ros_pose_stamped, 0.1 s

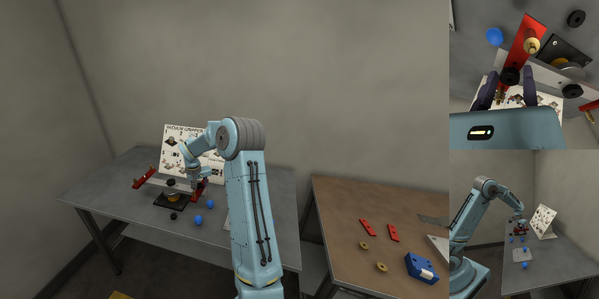R 563 -135 127, -1 1 -100, 25 97 0, 44. Base. Camera 11 129 663, 68 -54 -50, -62 -79 0
pose: {position: {x: 0.5632, y: -0.1350, z: 0.1272}, orientation: {x: -0.127, y: -0.992, z: -0.002, w: 0.006}}
gripper: {position: 0.0441}
base: {forward: 0.0000, left: 0.0000, turn_left: 0.000}

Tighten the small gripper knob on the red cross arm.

pose: {position: {x: 0.5529, y: -0.1353, z: 0.1273}, orientation: {x: 0.113, y: -0.994, z: -0.001, w: 0.006}}
